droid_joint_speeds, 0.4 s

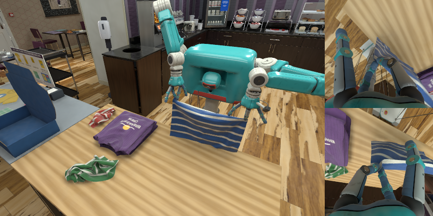R joints 152 39 -141 129 -40 25 174, 344 -125 1099, 14 11 -98, 38 91 16, 0, tips 0 -7 125, 75 0 122, 0 5 127, -75 0 122. L joints 73 72 -57 133 -81 94 82, 331 246 1079, 0 0 -100, 100 8 0, 0, tips 0 2 123, 85 0 118, 0 -11 123, -76 0 122. Torso joints 508. Base. Camera 1112 249 1590, -71 -44 -55, -51 86 -2

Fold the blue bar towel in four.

[0.03, -0.03, -0.03, 0.03, 0.03, -0.05, 0.00, 1.00, 0.000, 0.000, 0.000, 0.000, 0.000, 0.000, 0.000, 0.000, 0.000, 0.000, 0.000, 0.000, -0.01, 0.02, 0.00, 0.03, 0.00, -0.01, 0.01, 1.00, 0.000, 0.000, 0.000, 0.000, 0.000, 0.000, 0.000, 0.000, 0.000, 0.000, 0.000, 0.000, 0.000, 0.000, 0.000, 0.000]
